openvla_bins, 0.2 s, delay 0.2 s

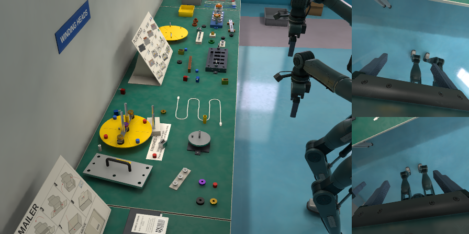R 513 -310 1678, 0 80 60, 25 -58 77, 110. L 474 -45 1515, 0 80 60, 25 -58 77, 110. Base. Camera 1135, 0 -80 -60

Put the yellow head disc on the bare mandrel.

128 128 128 128 128 128 255 128 128 128 128 128 128 255 136 120 127
